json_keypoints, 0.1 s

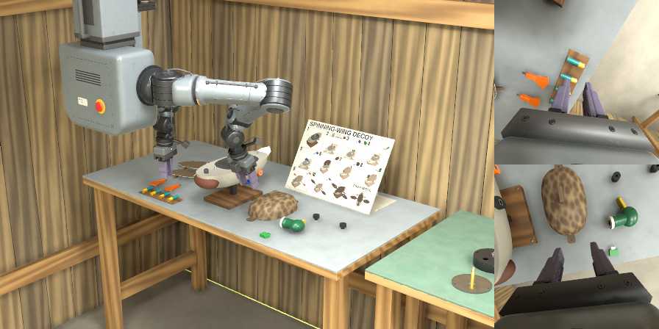R 376 -277 962, 36 -4 -93, -5 -100 2, 52. L 330 120 913, 0 0 -100, -96 -26 0, 27. Base. Camera -1512 -1988 1941, 70 63 -34, 67 -74 -1
{"right": {"points": [332.9, -272.6, 1074.5, 377.5, -241.4, 961.7, 374.1, -312.9, 963.3]}, "left": {"points": [329.9, 120.3, 1033.4, 307.6, 114.2, 913.3, 353.0, 126.6, 913.5]}, "base": [0.0, 0.0, 0.000]}

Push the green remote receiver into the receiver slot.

{"right": {"points": [307.2, -290.7, 1052.3, 366.3, -260.0, 946.3, 362.1, -331.5, 947.4]}, "left": {"points": [330.3, 120.5, 1033.3, 308.1, 114.5, 913.2, 353.5, 127.0, 913.4]}, "base": [0.2, 0.0, 0.000]}
